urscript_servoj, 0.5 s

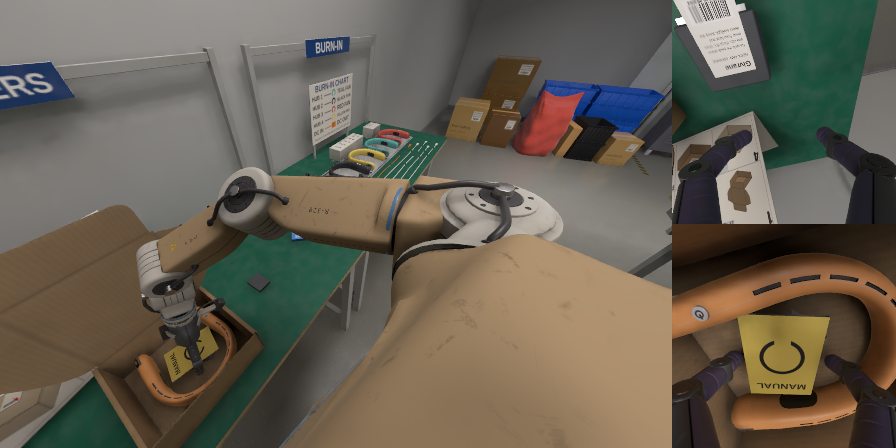R joints 84 -5 -124 55 -44 15 -7, 464 -37 27, 6 23 -97, -97 26 0, 86, tips 0 -52 146, 0 51 147. L joints 111 48 -110 100 -73 -5 42, 483 362 225, 34 6 -94, 14 98 11, 67, tips 0 42 146, 0 -42 147. Torso joints 575. Base. Head -57 42. Camera 65 -67 631, 40 -62 -68, -83 -55 0
servoj([1.4635, -0.0823, -2.1681, 0.9547, -0.7635, 0.2555, -0.1147]) # right
rq_move(81) # right
set_thumb([0.000, -0.052, 0.146]) # right
set_index([0.000, 0.051, 0.147]) # right
servoj([1.9323, 0.8310, -1.9212, 1.7397, -1.2729, -0.0927, 0.7339]) # left
rq_move(119) # left
set_thumb([0.000, 0.042, 0.146]) # left
set_index([0.000, -0.042, 0.147]) # left
set_torso([0.575])
set_base([0.000, 0.000, 0.0000])
set_head([-0.9877, 0.7400])

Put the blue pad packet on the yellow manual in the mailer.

servoj([1.6001, -0.0232, -2.0867, 1.1154, -0.8642, 0.2551, -0.0524]) # right
set_thumb([0.000, -0.051, 0.146]) # right
set_base([0.000, 0.000, -0.0001])
